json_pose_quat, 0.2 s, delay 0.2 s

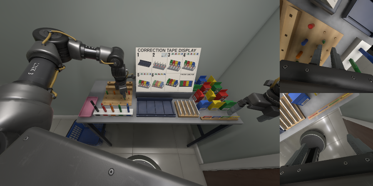R 446 -385 211, 0 0 -100, 0 -100 0, 110. L 509 249 80, 0 0 -100, -85 -52 0, 25. Camera 125 21 598, 63 18 -76, 27 -96 0
{"right": {"position": [0.446, -0.385, 0.211], "rotation": [0.000, 1.000, 0.000, 0.000], "gripper": 0.110}, "left": {"position": [0.509, 0.249, 0.080], "rotation": [0.002, 0.872, -0.489, 0.000], "gripper": 0.025}}

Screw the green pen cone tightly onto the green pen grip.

{"right": {"position": [0.445, -0.385, 0.210], "rotation": [0.000, 1.000, -0.001, 0.000]}, "left": {"position": [0.517, 0.255, 0.064], "rotation": [0.001, 0.888, -0.460, -0.001]}}
